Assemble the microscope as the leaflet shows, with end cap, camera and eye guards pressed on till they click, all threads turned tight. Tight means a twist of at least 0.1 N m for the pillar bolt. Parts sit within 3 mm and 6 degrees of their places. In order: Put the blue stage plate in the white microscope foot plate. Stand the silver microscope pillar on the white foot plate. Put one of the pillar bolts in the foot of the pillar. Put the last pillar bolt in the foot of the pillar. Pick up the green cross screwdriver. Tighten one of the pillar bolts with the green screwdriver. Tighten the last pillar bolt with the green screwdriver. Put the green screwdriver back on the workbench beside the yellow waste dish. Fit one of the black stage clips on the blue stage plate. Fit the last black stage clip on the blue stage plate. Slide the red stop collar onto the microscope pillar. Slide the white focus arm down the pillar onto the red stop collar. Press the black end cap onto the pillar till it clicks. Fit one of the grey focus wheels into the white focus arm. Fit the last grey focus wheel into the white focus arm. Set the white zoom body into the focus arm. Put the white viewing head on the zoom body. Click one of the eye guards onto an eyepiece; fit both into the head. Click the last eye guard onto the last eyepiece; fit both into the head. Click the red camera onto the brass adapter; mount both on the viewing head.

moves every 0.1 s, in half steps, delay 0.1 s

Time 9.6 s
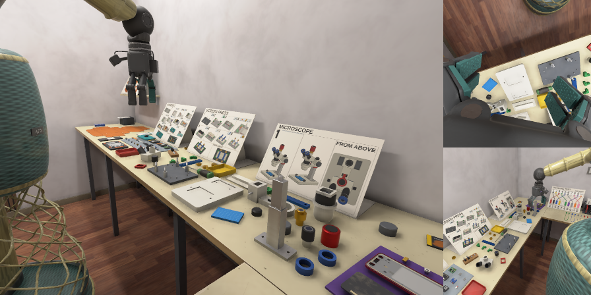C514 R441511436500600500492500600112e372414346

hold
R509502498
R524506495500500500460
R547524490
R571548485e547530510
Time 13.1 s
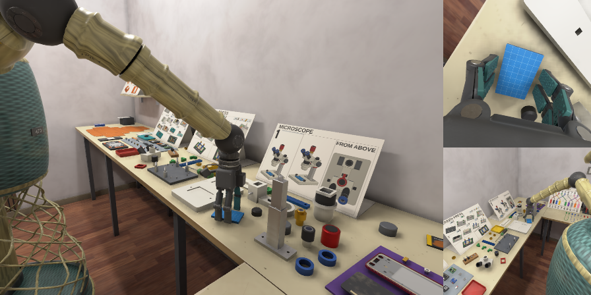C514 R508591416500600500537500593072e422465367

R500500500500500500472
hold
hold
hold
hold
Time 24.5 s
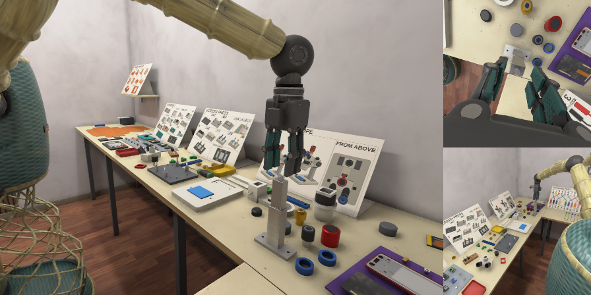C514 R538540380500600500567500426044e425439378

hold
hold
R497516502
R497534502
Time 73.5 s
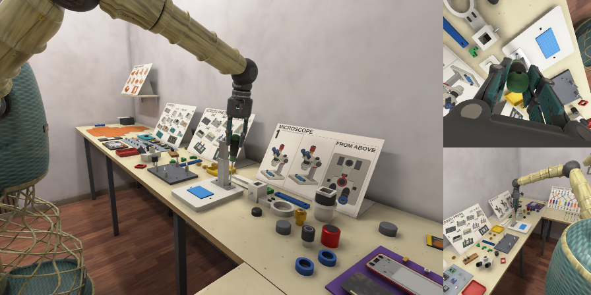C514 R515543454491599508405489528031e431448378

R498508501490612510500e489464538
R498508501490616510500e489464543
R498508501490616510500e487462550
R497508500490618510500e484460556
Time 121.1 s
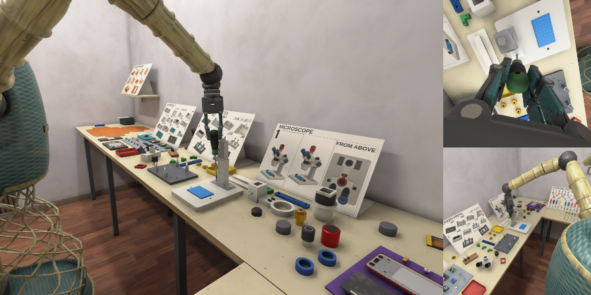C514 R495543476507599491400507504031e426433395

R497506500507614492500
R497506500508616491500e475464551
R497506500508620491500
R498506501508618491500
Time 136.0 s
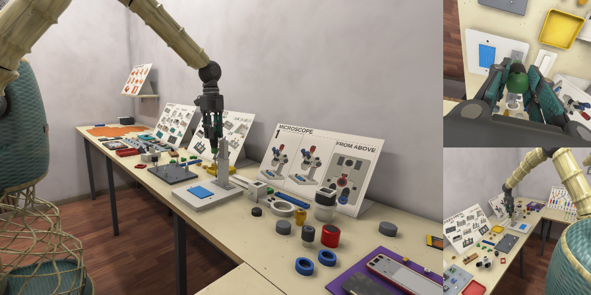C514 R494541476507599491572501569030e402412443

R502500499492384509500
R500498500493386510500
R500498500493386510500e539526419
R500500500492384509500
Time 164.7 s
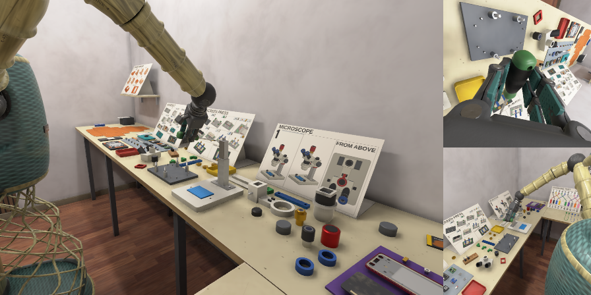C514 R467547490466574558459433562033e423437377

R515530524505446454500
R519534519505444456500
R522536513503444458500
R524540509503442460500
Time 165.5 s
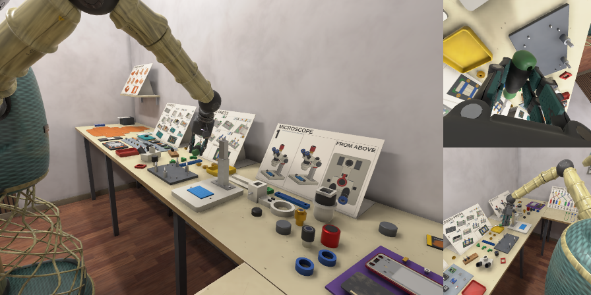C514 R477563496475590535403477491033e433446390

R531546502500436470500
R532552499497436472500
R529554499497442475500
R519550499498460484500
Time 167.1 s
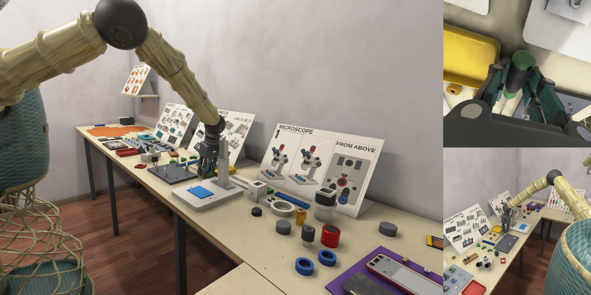C514 R485589495483597520424500434033e443462403

hold
hold
R500508500500500500510
R500508500500500500505
hold
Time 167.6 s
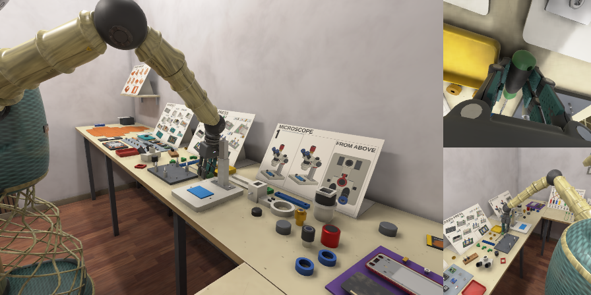C514 R485589495483597520424500434033e443462403

R497502500
hold
hold
R502480496e498496484
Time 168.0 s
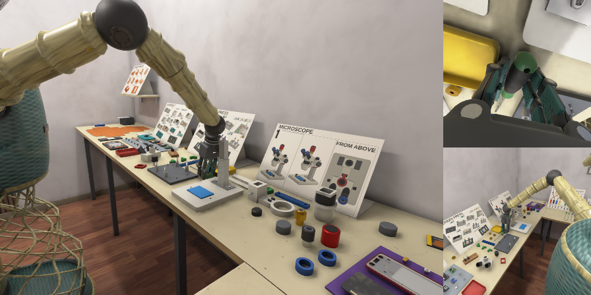C514 R486590495483597519424500435037e443462403

R507458492
R508444491
R503448498
R490458517
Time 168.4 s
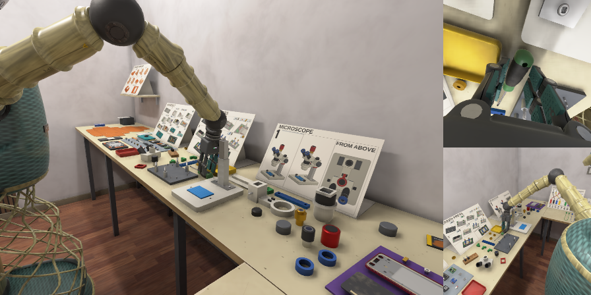C514 R487583494483597520424500435038e441459399

R474472539498500501503
R455478571498502501500
R440478594497504500500
R430480604493506498500
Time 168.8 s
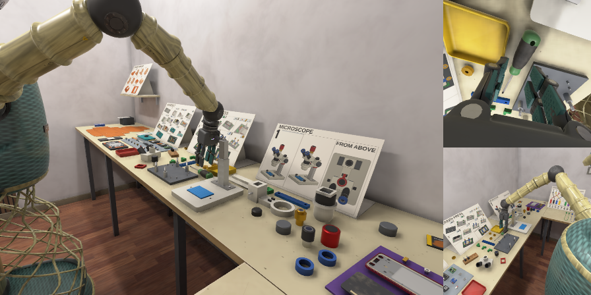C514 R482576502483597519424500435041e440454404

R429484605493508498500
R430488607493510498500e476472605
R433494604490510497500e471478609
R433498607490510497500
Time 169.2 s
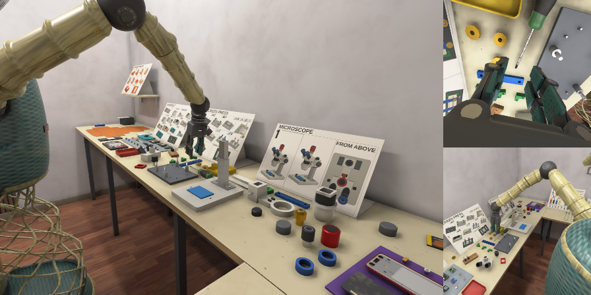C514 R468572524486598515420498440041e435446426

R429498610492512496500
R431500606492512496500
R432500603492512496500
R433502604491510494500
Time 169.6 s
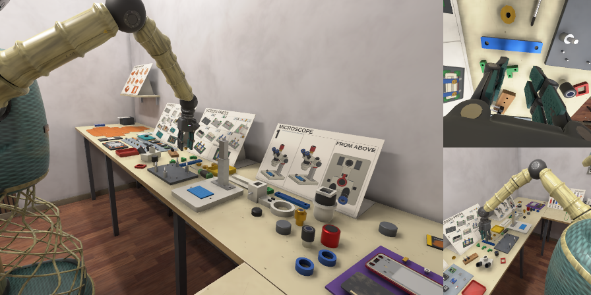C514 R453572548489599509415496447041e427442452

R431502606491510494500
R431508608492510496500e447516606
R434514606494510495500e449528602
R437520606495510496500
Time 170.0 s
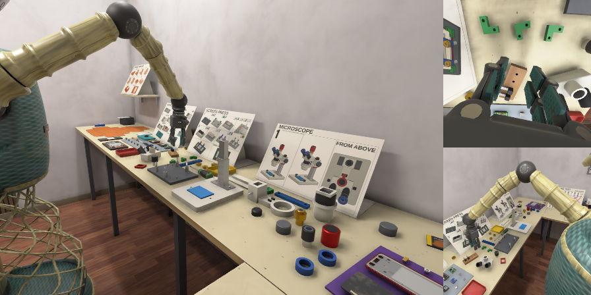C514 R439573571493600503411495454041e415444476

R442524600495508496500
R455526581498506497500e470544567
R469526553499504498500e495544536
R486516525e505528514
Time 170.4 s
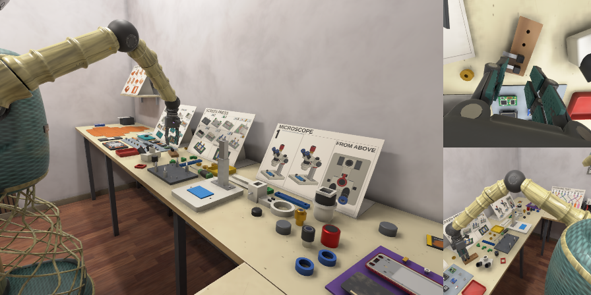C514 R427578592496600498409495460041e406453496

R496506508e504512505
R497500502e501502502
hold
hold
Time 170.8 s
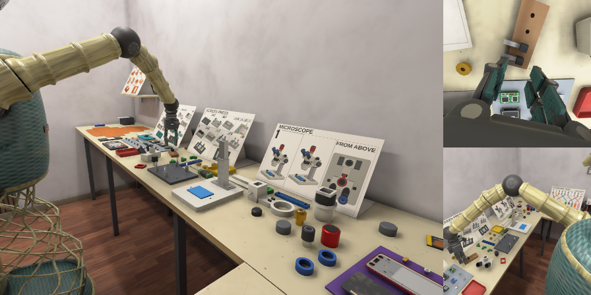C514 R425580595496600498408495461041e406456498

R502500499
hold
hold
hold
R502500499499502498500
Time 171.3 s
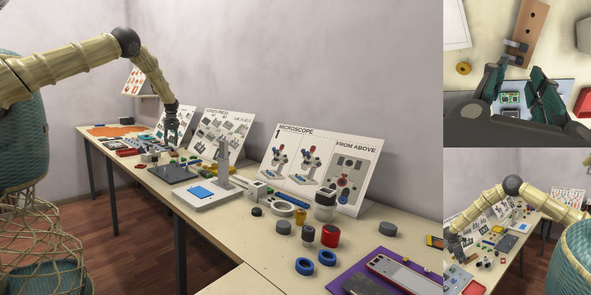C514 R425580595496600499408496460041e406456498

hold
R500500500500500500500
hold
hold
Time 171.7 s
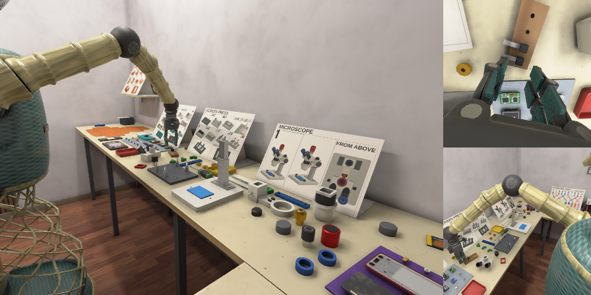C514 R426580595496600498408496461041e406456498

R500510497502498499485
R501522494502494496500
R501526494502496496500
R499522498
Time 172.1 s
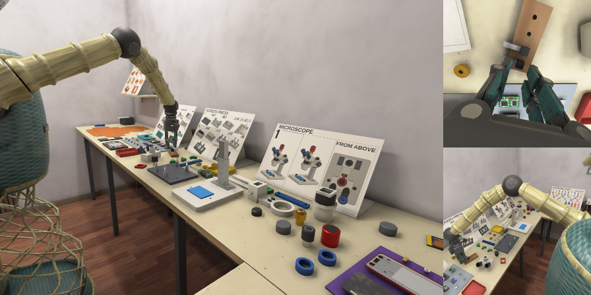C514 R426584594498600499409498459026e406457498

hold
hold
hold
R500500500
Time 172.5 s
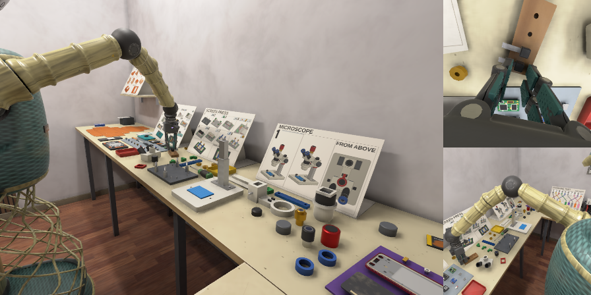C514 R426586594498600500409498459026e406458499

R500500500500500500474
hold
hold
hold
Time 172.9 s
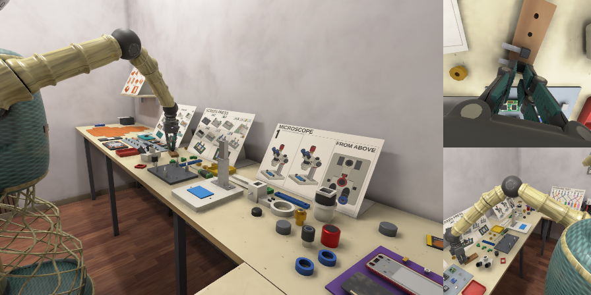C514 R426586594498600500409498459013e406458499

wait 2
R500478500
R502456496
R507446475500506500500
R514452448500512500500
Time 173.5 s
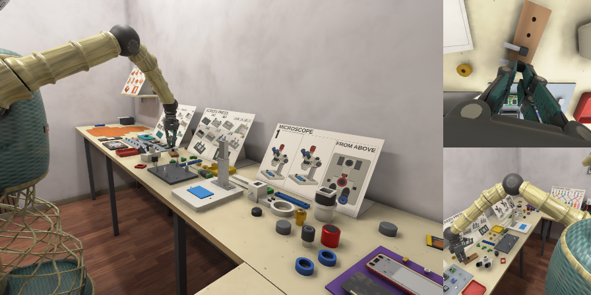C514 R426580593498600500409498459013e406455497

R529456419500520500500e517440435
R540458396498526501500
R546464384498530501500
R549470381498532501500
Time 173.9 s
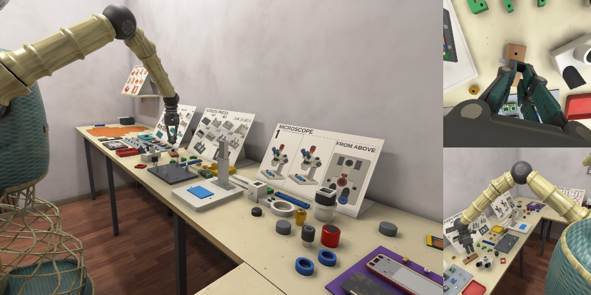C514 R432571575499600500403499475013e408442484

R550478383498536501500
R556484381497538500500
R554488381497538500500
R552490382497540500500
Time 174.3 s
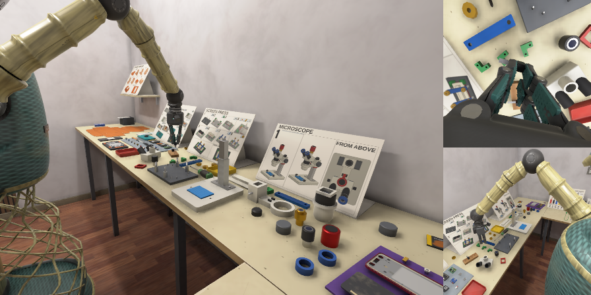C514 R443566549499600500400499501013e409429468

R554494381497542500500e506468434
R554498378499542498500
R552502379499540498500
R551502380497540500500
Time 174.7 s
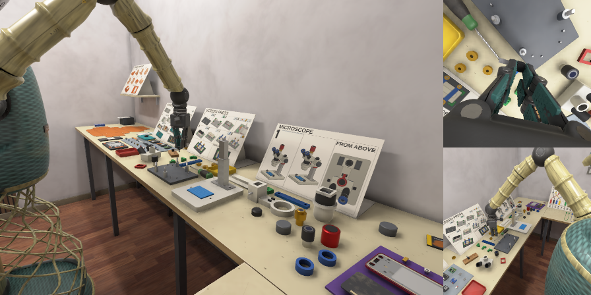C514 R454565523499600501405499532013e410422453

R549506381497538500500
R549510381499536498500
R550514379500536500500
R547516378500534500500
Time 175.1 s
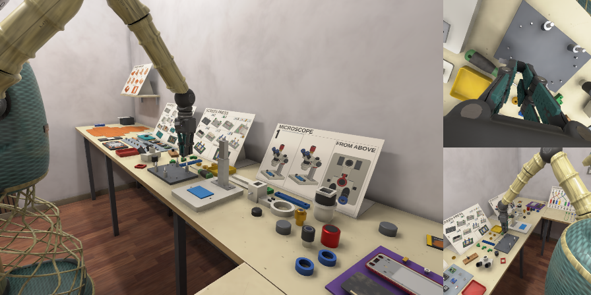C514 R464567497500600500418500557013e411418440

R545518379499530498500e515502439
R544518381499526498500
R539522391497518500500
R532526409497510500500
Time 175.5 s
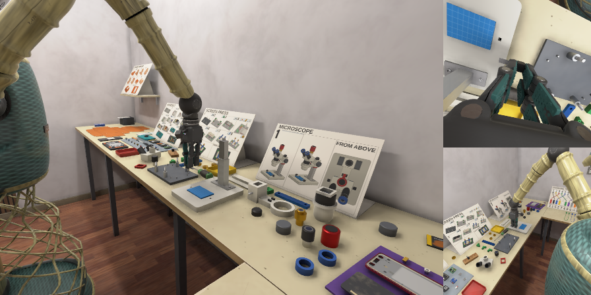C514 R474571471500600501432499573013e414419426

R520530446
R506530478
R500520497
R500508503
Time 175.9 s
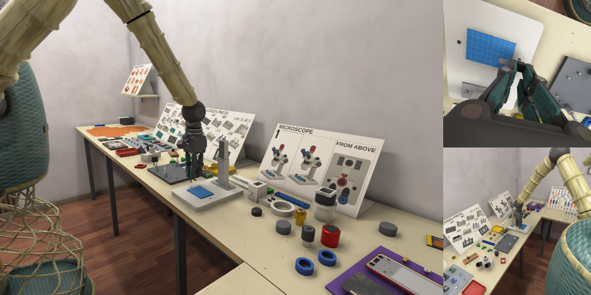C514 R477577461500600500434500575013e418422420

hold
hold
R500510500501502502500
R499520498500502503500
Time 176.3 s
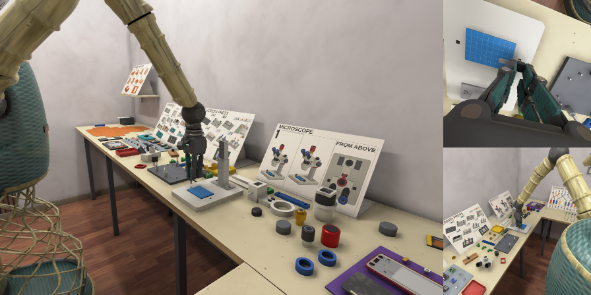C514 R477578461500600500434500575013e418423421

R500524497
R500522500
R498522501
R500524500
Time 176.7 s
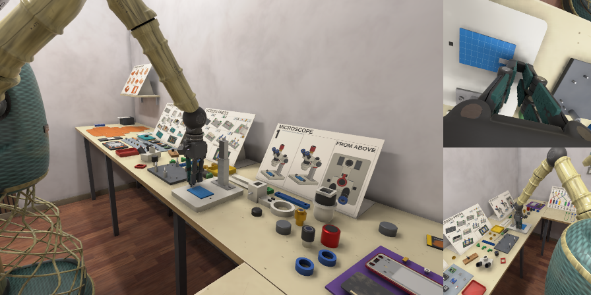C514 R477583461499600500434500575013e421426422

R500516500
hold
hold
R500502500500500500511
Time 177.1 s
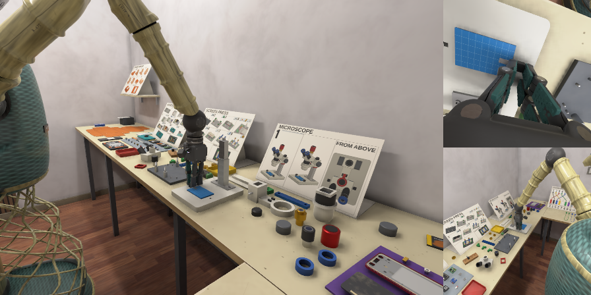C514 R477585461499600499434500575013e422427423

R500500500
hold
hold
hold
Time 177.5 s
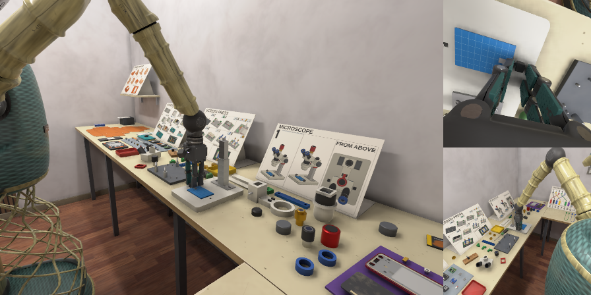C514 R477585460499600499434500575024e422427423

hold
R498484501
R496466505
R491460522500496500500
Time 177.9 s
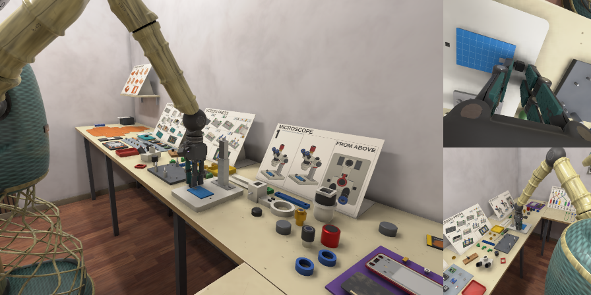C514 R477583461499600499434500575024e422427423

R482466543500490500516
R472472573500482500500
R461470599500476500500
R457468609500472500500
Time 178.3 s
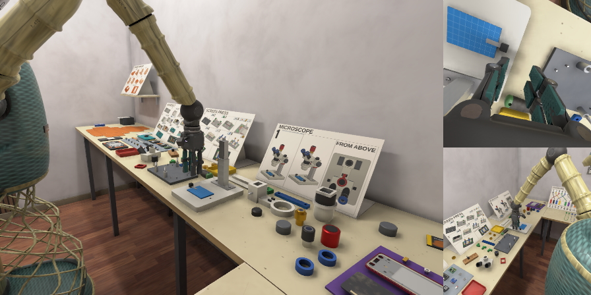C514 R473576472499600500427500569040e417422426

R456466612500468500500e485492541
R458472611501464502500e490500537
R458478611501464502500e494504542
R454488616501462502500e497512550
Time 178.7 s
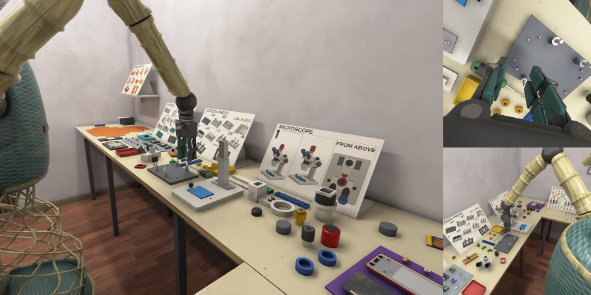C514 R464569496499600499413499549040e413420436

R452494617501460502500
R453502615501460502500
R455506613503460500500
R453510612503460500500
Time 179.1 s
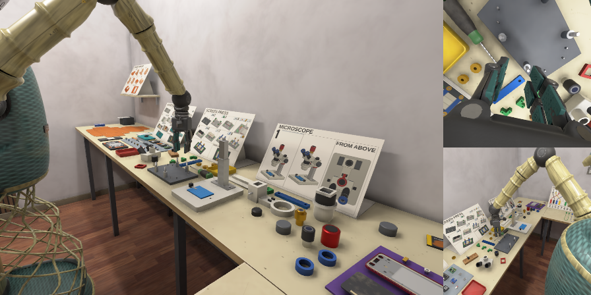C514 R454568521498600499402499521040e413423449

R453514615503460500500
R455516613501462502500
R455520611501464502500
R455520613503464500500e503550565
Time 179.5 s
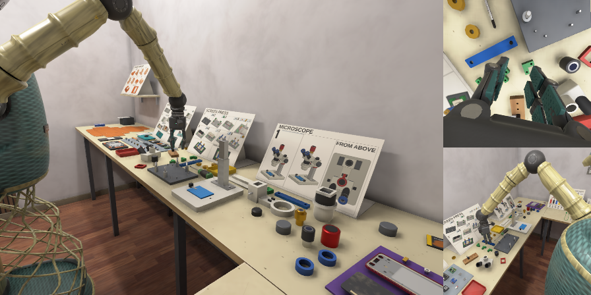C514 R445571546498600499400498492040e413431463

R455520613503466500500
R458520611503470500500
R460522607503474500500
R467524584502480499500
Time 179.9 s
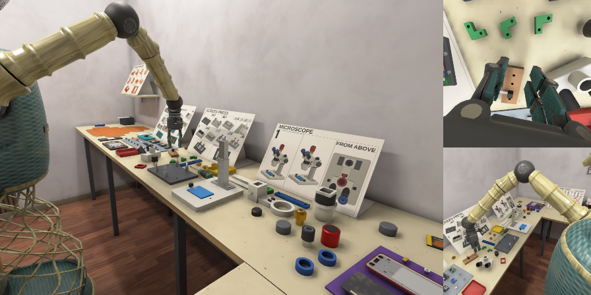C514 R436576570497600499405497468040e413442478

R477524557502488499500
R489514528503494500500
R497506510
hold
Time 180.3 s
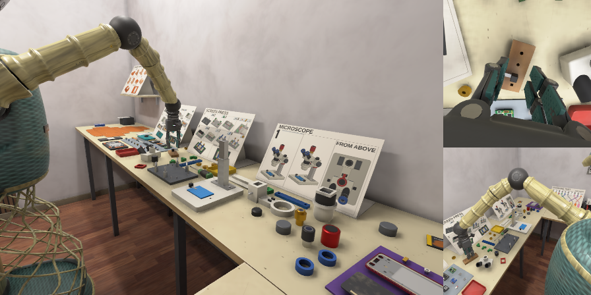C514 R432580581497600499408497460040e411450488

hold
hold
R500512500497498500486
R500524500497496500500
R498528501
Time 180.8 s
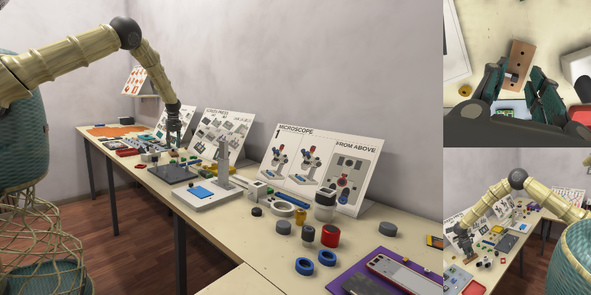C514 R432581581497600499408497460037e411451488

R500520500
R500510497
hold
R500500500
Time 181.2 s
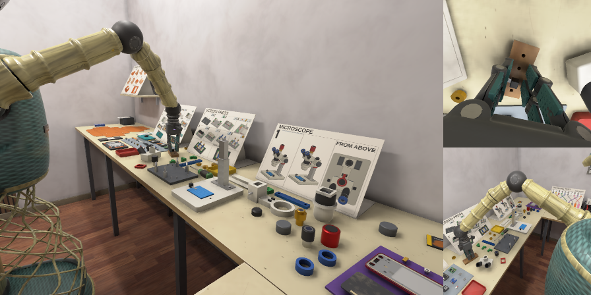C514 R432585581497600498409497459026e412453490

hold
R500500500500500500474
hold
hold
hold
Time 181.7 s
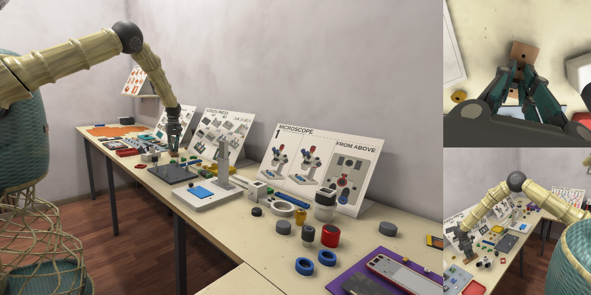C514 R432586581497600498409497459013e412453490

hold
hold
R498480501
R500462497
R504458482500494500500e509476471
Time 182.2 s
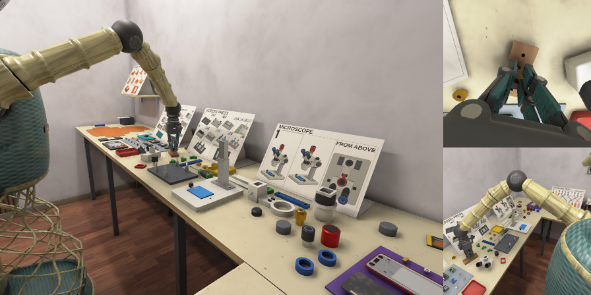C514 R432583581497600499409497459013e411452489

R511466462500488500500
R524470432501482502500
R534468405500476500500
R538466390500468500500
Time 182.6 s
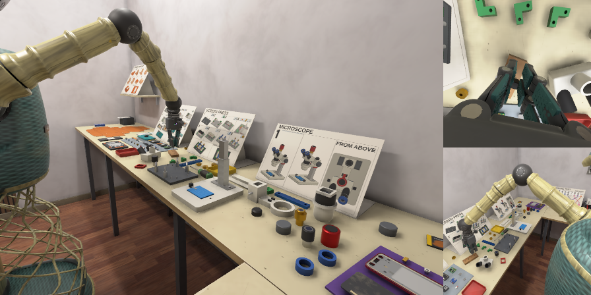C514 R435576570498600499414497450013e414446480

R538468387500464500500
R540472386500462500500
R540474386498460501500e539482384
R543476386498456501500e540492379
